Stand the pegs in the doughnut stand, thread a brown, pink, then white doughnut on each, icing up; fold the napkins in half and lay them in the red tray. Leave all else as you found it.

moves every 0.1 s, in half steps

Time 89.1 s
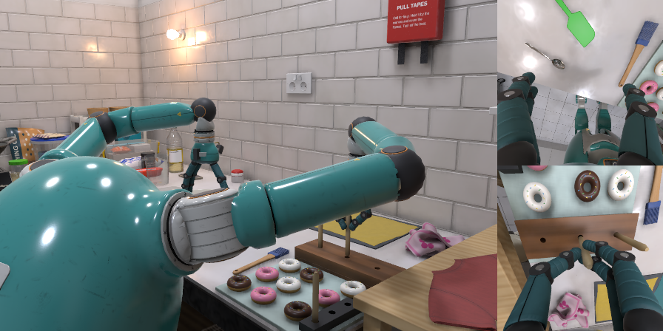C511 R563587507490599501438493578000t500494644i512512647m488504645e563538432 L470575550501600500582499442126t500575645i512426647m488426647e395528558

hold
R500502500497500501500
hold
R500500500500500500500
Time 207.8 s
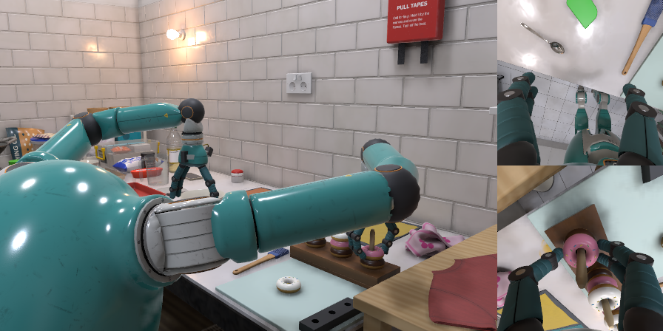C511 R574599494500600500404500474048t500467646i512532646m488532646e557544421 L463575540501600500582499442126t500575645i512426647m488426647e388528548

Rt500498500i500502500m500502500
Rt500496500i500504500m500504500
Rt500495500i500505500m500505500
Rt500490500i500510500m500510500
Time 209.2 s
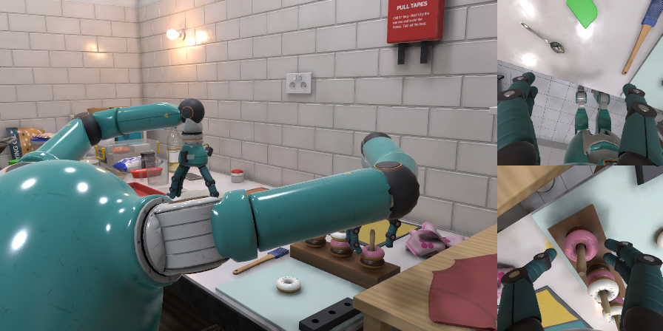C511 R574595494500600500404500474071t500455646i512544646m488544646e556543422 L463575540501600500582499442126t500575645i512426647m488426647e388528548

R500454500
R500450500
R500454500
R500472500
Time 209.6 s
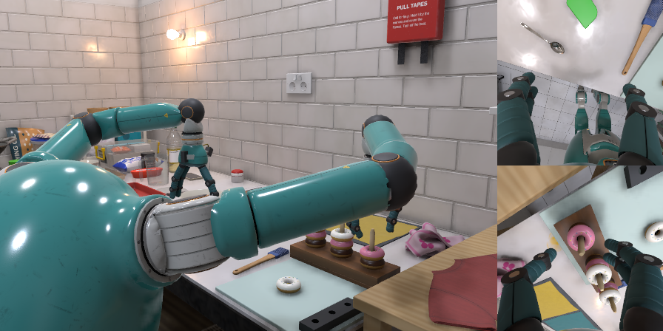C511 R574584494500600500403500474071t500455646i512544646m488544646e556539423 L463575540501600500582499442126t500575645i512426647m488426647e388528548

hold
hold
hold
R498484499
R494470498
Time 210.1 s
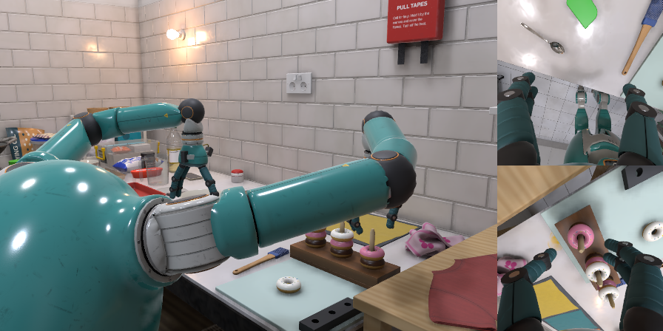C511 R574582494500600500403500474071t500455646i512544646m488544646e555538423 L463575540501600500582499442126t500575645i512426647m488426647e388528548

R477474494e498480493
R456488492e501486479
R441494488
R431500485
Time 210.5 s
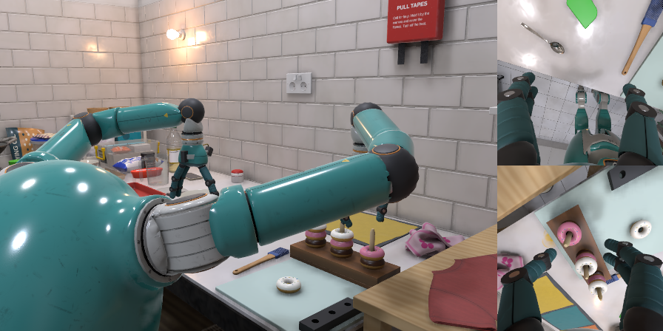C511 R565578493500600500403500474071t500455646i512544646m488544646e555536420 L463575540501600500582499442126t500575645i512426647m488426647e388528548

R425512485
R425522485
R427532486
R429538486
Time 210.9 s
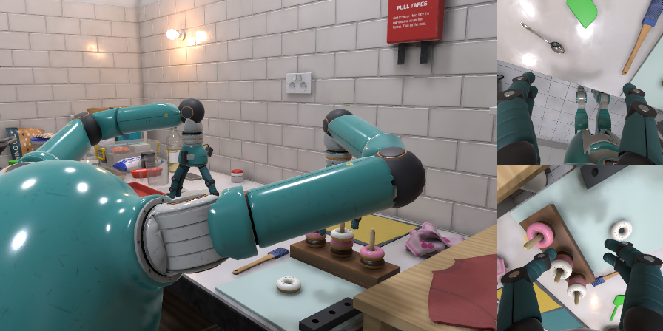C511 R549583490501600501403501474071t500455646i512544646m488544646e556537416 L463575540501600500582499442126t500575645i512426647m488426647e388528548

R429542485
R429542486499500502500
R429542486e501508503
R429542486e500504506
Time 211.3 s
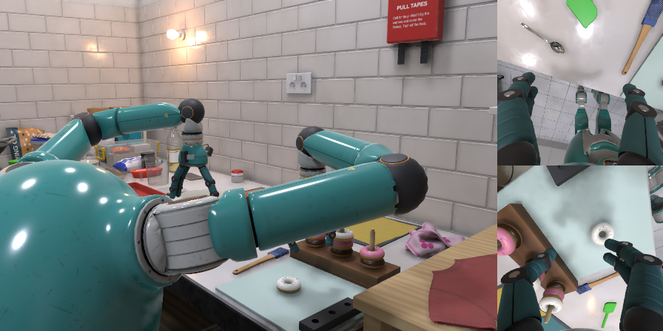C511 R534592486501600500403501474071t500455646i512544646m488544646e557539415 L463575540501600500582499442126t500575645i512426647m488426647e388528548

R439542488
R451546490499500502500
R468550494
R484552497
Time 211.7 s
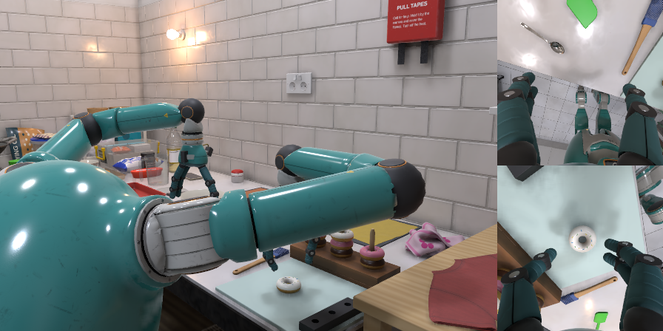C511 R523602484500600500403500474071t500455646i512544646m488544646e557542418 L463575540501600500582499442126t500575645i512426647m488426647e388528548

R494548500
R498542499
R500534500
R500526500
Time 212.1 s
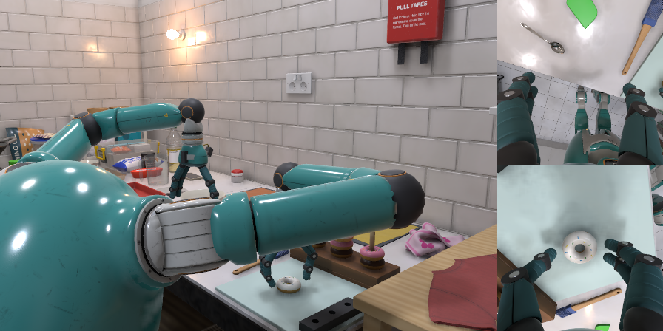C511 R522611484500600500403500474071t500455646i512544646m488544646e557546418 L463575540501600500582499442126t500575645i512426647m488426647e388528548

R500518500
R500512500
hold
hold
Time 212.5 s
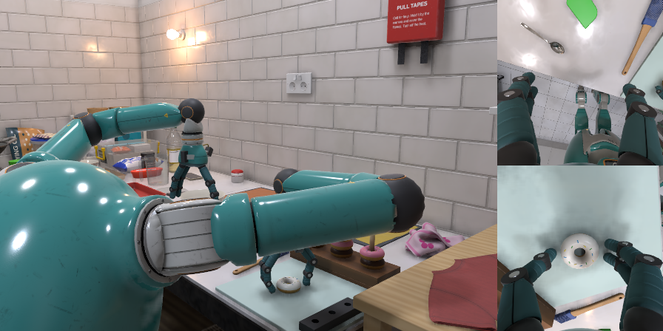C511 R522614484500600500404500474071t500455646i512544646m488544646e558548419 L463575540501600500582499442126t500575645i512426647m488426647e388528548

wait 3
Rt500508499i500491500m500491500
Rt500512499i500488500m500488500
Rt500503500i500498500m500498500
Rt500503500i500497500m500497500
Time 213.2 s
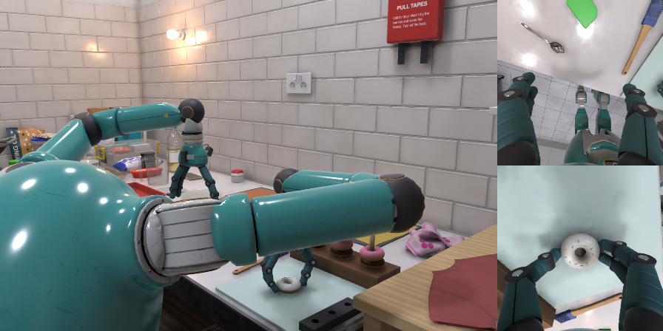C511 R522614484500600500403500474056t500463645i512537647m488536646e558547418 L463575540501600500582499442126t500575645i512426647m488426647e388528548

Rt500503500i500497500m500497500
Rt500503500i500497500m500497500
Rt500503500i500497500m500497500
Rt500503500i500497500m500497500
hold
Rt500504500
Rm500497500
Ri500497500
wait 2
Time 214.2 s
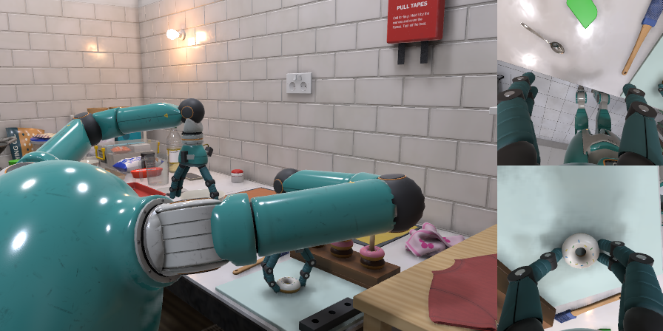C511 R522614484500600500403500474050t500466646i512533647m488533647e558547418 L463575540501600500582499442126t500575645i512426647m488426647e388528548

R500496500
R500490500
R500482500
R500474500
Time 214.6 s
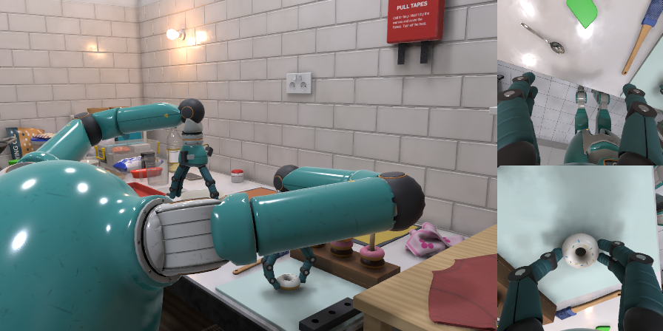C511 R522611484500600500403500474049t500466646i512533647m488533647e558547418 L463575540501600500582499442126t500575645i512426647m488426647e388528548

R500466500t500504499i500497499m500497499
R502458501
R506452500e497474495
R514448503e498474493
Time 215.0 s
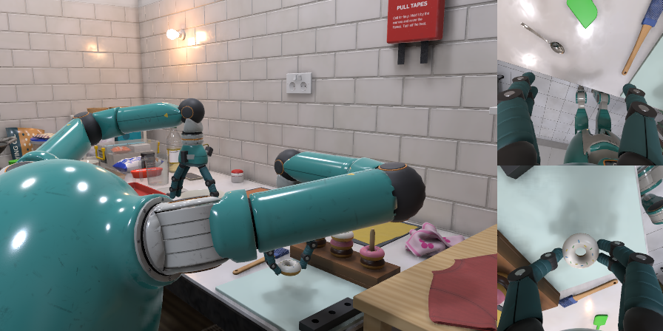C511 R523601484500600500403500474048t500467645i512532646m488532646e557543418 L463575540501600500582499442126t500575645i512426647m488426647e388528548

R530448506e496474492
R546448509e498478489
R558448511e499488489
R565446514e498484493
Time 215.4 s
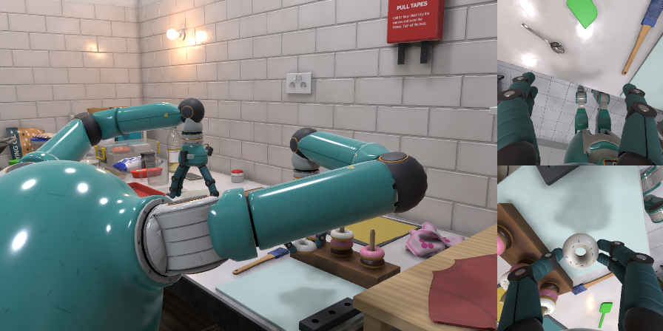C511 R533590486499600500403500474048t500467645i512532646m488532646e557538415 L463575540501600500582499442126t500575645i512426647m488426647e388528548

R568452512
R568452512
R570456513
R571464515
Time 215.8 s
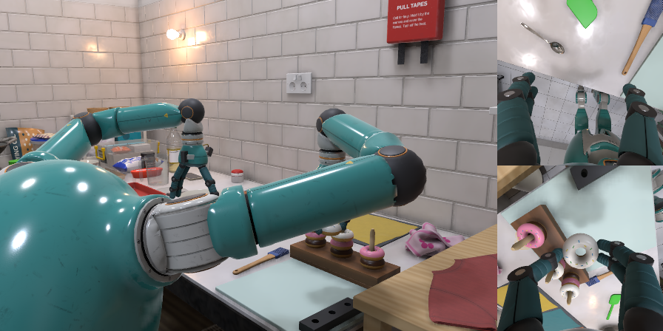C511 R548580489499600500403499474048t500467645i512532646m488532646e556536415 L463575540501600500582499442126t500575645i512426647m488426647e388528548

R571476515
R569488515
R565498514
R559504512501500498500
